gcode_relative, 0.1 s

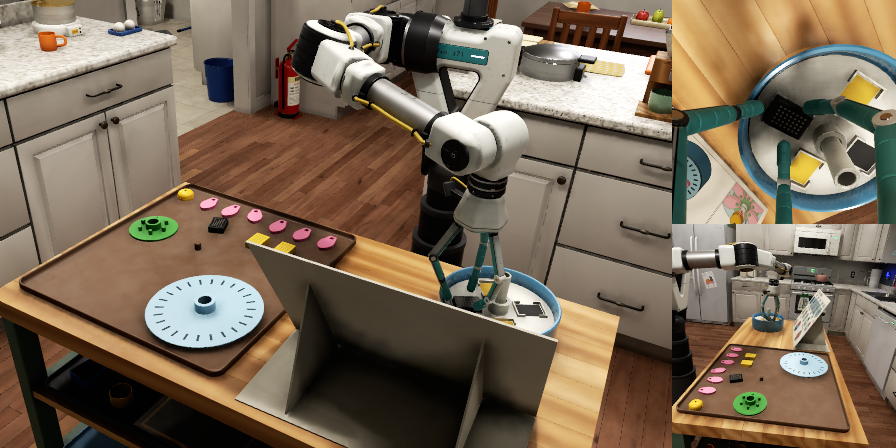R 523 169 81, 0 0 -100, -42 91 0, 46, tips 0 -30 199, 26 14 199, -25 14 199. Base. Camera 1444 299 728, -80 -33 -50, -41 91 5

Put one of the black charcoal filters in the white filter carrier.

G91 G1 X-0.1 Y-3.4 Z16.1 A0.0 B0.1 C0.5 S47.3
